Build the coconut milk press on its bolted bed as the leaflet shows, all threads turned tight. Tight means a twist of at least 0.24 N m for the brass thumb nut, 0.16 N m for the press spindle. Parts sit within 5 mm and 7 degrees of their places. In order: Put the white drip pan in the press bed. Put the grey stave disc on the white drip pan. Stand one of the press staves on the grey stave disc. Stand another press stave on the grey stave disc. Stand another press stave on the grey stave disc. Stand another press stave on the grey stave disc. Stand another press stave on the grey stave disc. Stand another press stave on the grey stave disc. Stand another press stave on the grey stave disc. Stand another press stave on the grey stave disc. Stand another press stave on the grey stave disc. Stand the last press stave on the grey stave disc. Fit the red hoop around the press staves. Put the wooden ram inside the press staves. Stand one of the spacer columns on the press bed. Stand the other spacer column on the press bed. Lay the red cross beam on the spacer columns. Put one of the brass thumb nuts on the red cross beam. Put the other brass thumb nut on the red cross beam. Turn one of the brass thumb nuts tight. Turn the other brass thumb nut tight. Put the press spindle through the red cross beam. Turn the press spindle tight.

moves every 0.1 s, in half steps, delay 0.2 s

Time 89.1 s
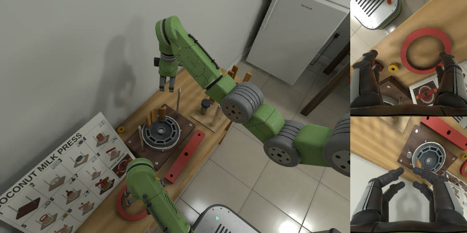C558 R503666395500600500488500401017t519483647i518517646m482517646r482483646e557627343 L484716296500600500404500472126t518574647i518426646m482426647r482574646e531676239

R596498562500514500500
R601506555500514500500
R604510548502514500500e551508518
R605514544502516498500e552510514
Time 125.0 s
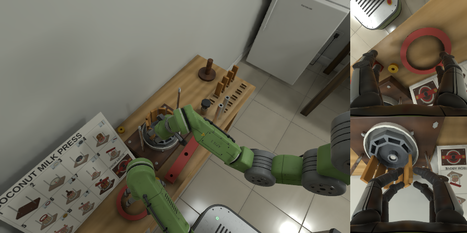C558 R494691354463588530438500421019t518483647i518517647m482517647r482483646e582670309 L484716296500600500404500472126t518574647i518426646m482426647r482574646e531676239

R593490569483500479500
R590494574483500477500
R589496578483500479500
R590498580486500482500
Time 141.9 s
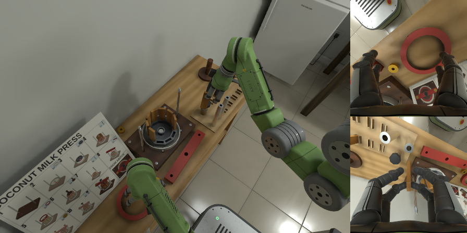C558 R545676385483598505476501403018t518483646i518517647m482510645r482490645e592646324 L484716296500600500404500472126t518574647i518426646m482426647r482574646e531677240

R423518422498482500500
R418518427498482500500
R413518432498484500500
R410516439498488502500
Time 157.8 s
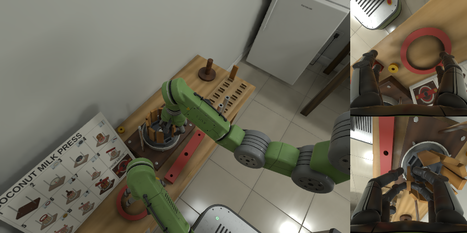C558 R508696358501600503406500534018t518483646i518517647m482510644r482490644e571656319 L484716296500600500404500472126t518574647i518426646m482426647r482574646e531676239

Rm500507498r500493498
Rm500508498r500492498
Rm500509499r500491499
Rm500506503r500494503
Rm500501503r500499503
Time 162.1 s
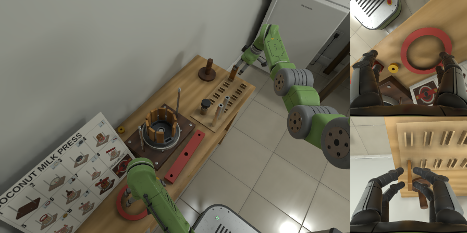C558 R596704458481597514438499421018t518483647i518517647m482517646r482483647e608635372 L484716296500600500404500472126t518574647i518426646m482426647r482574646e531677239

hold
hold
R499496496
R497496495
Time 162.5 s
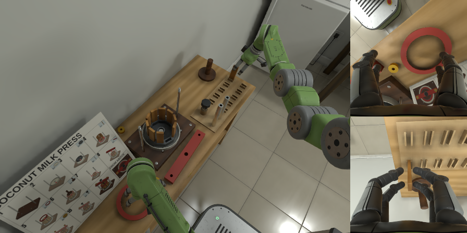C558 R596705458481597515438500422018t518483647i518517647m482517646r482483647e608635371 L484716296500600500404500472126t518574647i518426646m482426647r482574646e531677239

hold
hold
hold
Rt500480500i500512500m500484494r500516493
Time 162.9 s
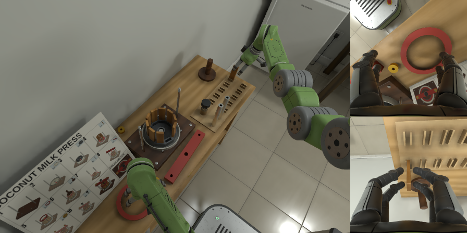C558 R596705457481597515438500422018t518483647i518517647m482517646r482483647e607635371 L484716296500600500404500472126t518574647i518426646m482426647r482574646e531677239

Rt500477501i500515502m500483493r500517493
Rt500476500i500515502m500484493r500516493
Rt500484499i500515501m500484492r500516492
Ri500514499
Ri500513498
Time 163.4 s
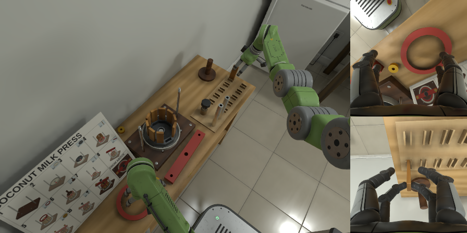C558 R596705457481597515438500422054t518460648i518530648m482511644r482490644e607635371 L484716296500600500404500472126t518574647i518426646m482426647r482574646e531677239

Ri500511498
hold
hold
R501478496
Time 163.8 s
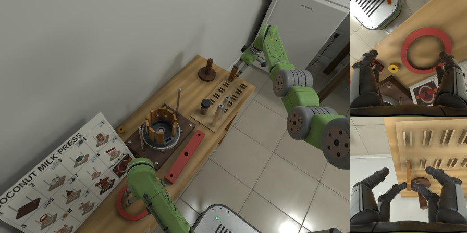C558 R596705457481597515438500422079t518451646i518546647m482511644r482490644e607635371 L484716296500600500404500472126t518574647i518426646m482426647r482574646e531677239

R497460495
R482450491
R464454483500498500500
R443448469500490500500
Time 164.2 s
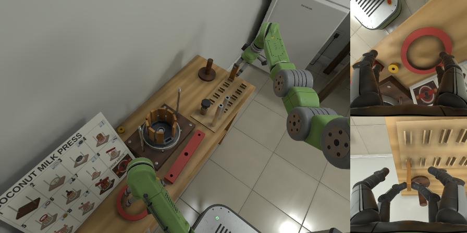C558 R596701457481597515438500422082t518451646i518549646m482511644r482490644e607635371 L484716296500600500404500472126t518574647i518426646m482426647r482574646e531677239

R427446453498482500500
R420446439498476500500
R422454426500472500500
R426460415500470500500
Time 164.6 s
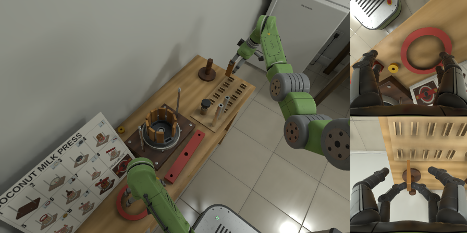C558 R585691452480597514443500418082t518451646i518549646m482511644r482490644e603635366 L484716296500600500404500472126t518574647i518426646m482426647r482574646e531677239

R431466410498470500500e475502446 Le498502502
R434472407496468501500
R437480402496468501500
R441484400498466500500
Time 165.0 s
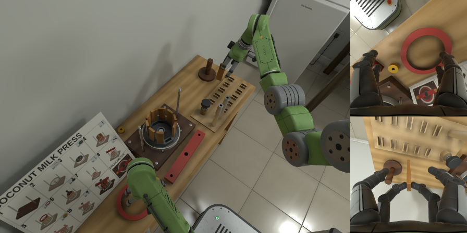C558 R570682436478597511460501408082t518451646i518549646m482511644r482490644e597638354 L484716296500600500404500472126t518574647i518426646m482426647r482574646e531677239

R443488397498466498500
R444490395498464498500
R444494395498464500500e489512445
R446498395498464500500e490524449
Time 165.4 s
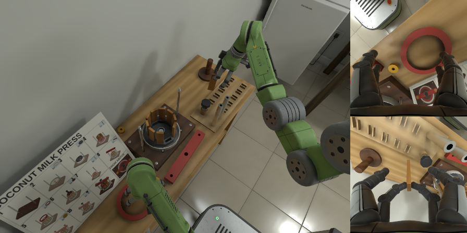C558 R557679415477597505482501402082t518451646i518549646m482511644r482490644e594640341 L484716296500600500404500472126t518574647i518426646m482426647r482574646e531677240

R448500394496464501500e491530453 Le500496500
R448504394496464501500e492524453
R446506395498466498500e493518455
R444512395498466498500e491520457
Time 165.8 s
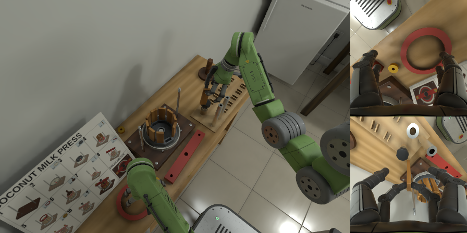C558 R546678394476597499507501400082t518451646i518549646m482511644r482490644e592644329 L484716296500600500404500472126t518574647i518426646m482426647r482574646e531677240

R441512398498468500500e492516463
R437516400498468500500e489516467 Le498500502
R432518408498470500500
R423522420498472500500
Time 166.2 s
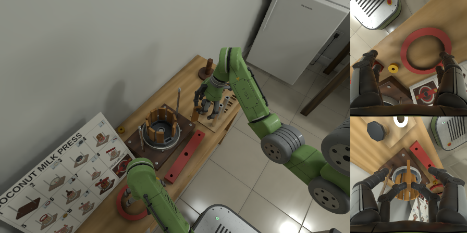C558 R535680372478597494530501405082t518451646i518549646m482511644r482490644e591648320 L484716296500600500404500472126t518574647i518426646m482426647r482574646e531677240

R416522435498474500500
R419520463498478500500e455498511
R433516489498484502500
R460520502500490502500
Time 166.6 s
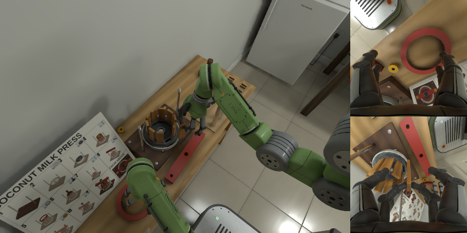C558 R519684356480597489549500413082t518451646i518549646m482511644r482490644e586651316 L484716296500600500404500472126t518574647i518426646m482426647r482574646e531677240

R484522503
R498514502
hold
R502500500
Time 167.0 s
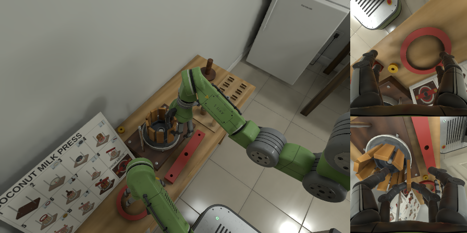C558 R510688354482597487556499417082t518451646i518549646m482511644r482490644e580651319 L484716296500600500404500472126t518574647i518426646m482426647r482574646e531677239

hold
hold
hold
hold
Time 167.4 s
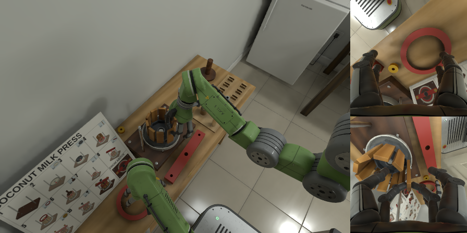C558 R509689355481597487556500417082t518451646i518549646m482511644r482490644e580652319 L484716296500600500404500472126t518574647i518426646m482426647r482574646e531677239

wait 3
R502500500
R504500501
hold
hold
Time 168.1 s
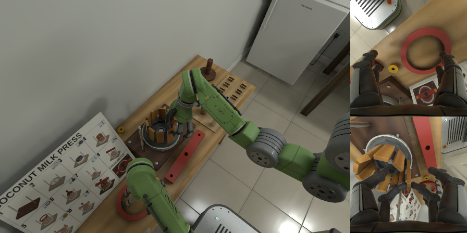C558 R510689355481597487556500417082t518451646i518549646m482511644r482490644e580652319 L484716296500600500404500472126t518574647i518426646m482426647r482574646e531677239

hold
R500498500
R497500505
R495500507
R496500509498500500500
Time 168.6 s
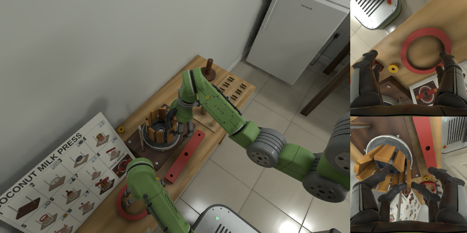C558 R510689355481597487556500417082t518451646i518549646m482511644r482490644e580652319 L484716296500600500404500472126t518574647i518426646m482426647r482574646e531677239

R496498509
R495500507
R498506502
R500508500
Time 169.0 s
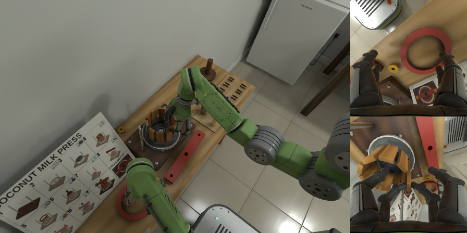C558 R508689357481597486556499417082t518451646i518549646m482511644r482490644e579651321 L484716296500600500404500472126t518574647i518426646m482426647r482574646e531677239

R502510498
R502510498
R502512498
R502510500
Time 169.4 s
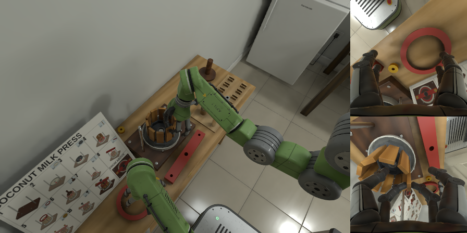C558 R508691358481597486556499417082t518451646i518549646m482511644r482490644e578652321 L484716296500600500404500472126t518574647i518426646m482426647r482574646e531677239

R500510500500498502500
R502510500
R502510498
R502510498
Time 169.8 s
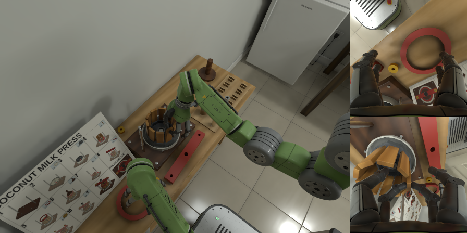C558 R508694358480597486556499417082t518451646i518549646m482511644r482490644e579654321 L484716296500600500404500472126t518574647i518426646m482426647r482574646e531677239

R502510498
R502510498
hold
hold
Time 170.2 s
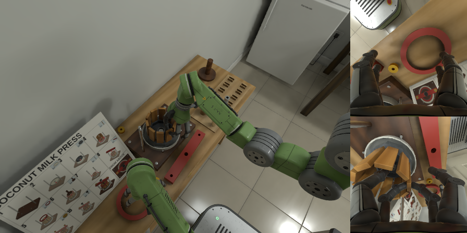C558 R508696358480597486557499418082t518451646i518549646m482511644r482490644e579655320 L484716296500600500404500472126t518574647i518426646m482426647r482574646e531677239

R502500500m500493496r500507496
Rm500507498r500493498
Rm500507498r500492498
Rm500508498r500492498
Rm500509501r500490501
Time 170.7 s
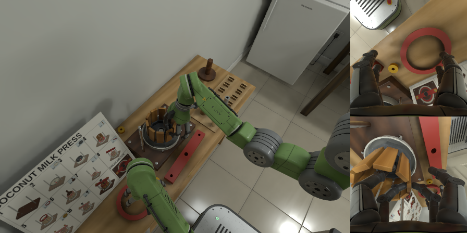C558 R508697358480597486556499417082t518451646i518549646m482513642r482488642e579655320 L484716296500600500404500472126t518574647i518426646m482426647r482574646e531677239

Rm500504503r500496503
Rm500498503r500501503
Rm500497502r500503502
Rm500498502r500501502
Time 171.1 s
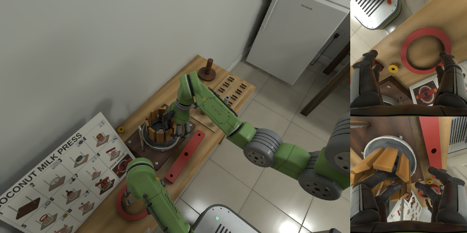C558 R508697358480597486557499417082t518451646i518549646m482522644r482478643e579655320 L484716296500600500404500472126t518574647i518426646m482426647r482574646e531677239

Rm500500502r500500502
hold
hold
R502480498t500504500i500496500m500509500r500491500
R502462498500502500500t500510500i500491500
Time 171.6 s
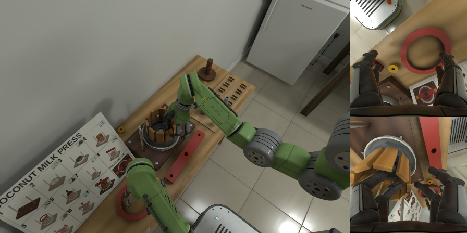C558 R508697358480597486557499417082t518451646i518549646m482520646r482480646e579655320 L484716296500600500404500472126t518574647i518426646m482426647r482574646e531677239

R495456503500508500500t500513500i500487500r500492500
R486458511502514498500t500512500i500488500
R475456529503528495500t500511500i500488500
R469454549503540493500t500503500i500495500m500494499r500506499
